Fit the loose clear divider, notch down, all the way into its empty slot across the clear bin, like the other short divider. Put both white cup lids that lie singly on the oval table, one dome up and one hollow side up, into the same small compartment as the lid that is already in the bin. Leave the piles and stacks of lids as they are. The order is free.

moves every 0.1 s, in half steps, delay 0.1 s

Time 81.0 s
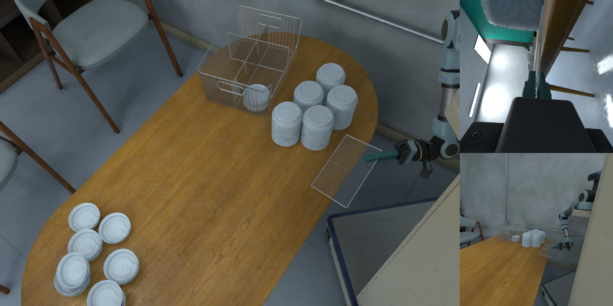C557 R585772413401500485500600500002e646696470

R502488500
R502474500
R500452500498500500500
R500430498496500501500e507450521
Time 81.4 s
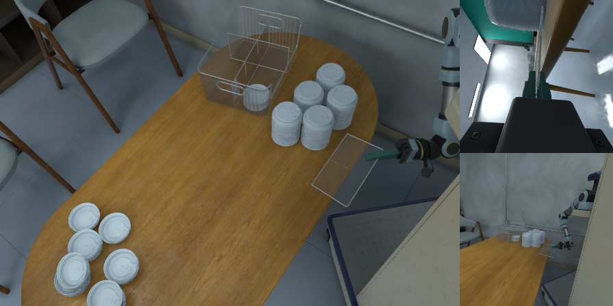C557 R585769413401500485500600500002e646691472

R500412500494502501500
R500400502492506499500
R498396502490506499500
R495396505490506499500
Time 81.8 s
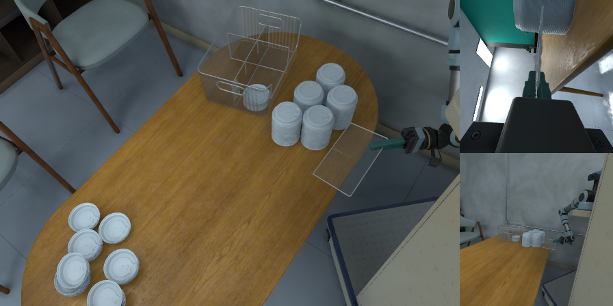C557 R585749414401501488502600495002e648675478

R484404516488508500500
R470416529484510498500
R454428543482512499500
R442438557481512497500
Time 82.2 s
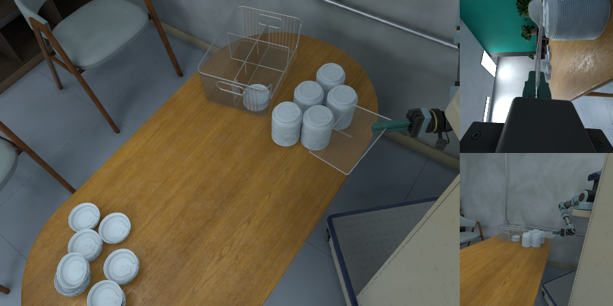C557 R580730418400503494503599485002e645658482

R435444564481512497500
R433444565481514497500e470414502
R433444565481514497500
R433446567479514495500
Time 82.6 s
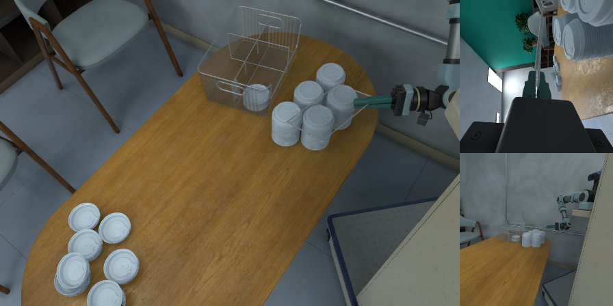C557 R566718432400506503505595470002e637638482

R433446567479514495500
R433446567479514497500
R433446567479514497500
R435448564479514495500
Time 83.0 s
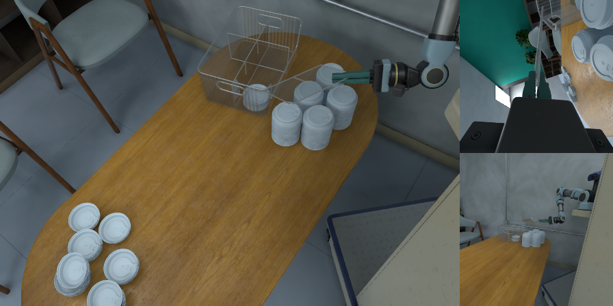C557 R551706446401511512505589455002e629617478

R442456559479516495500
R449468554477516495500
R458482547473518496500
R465494539471520494500
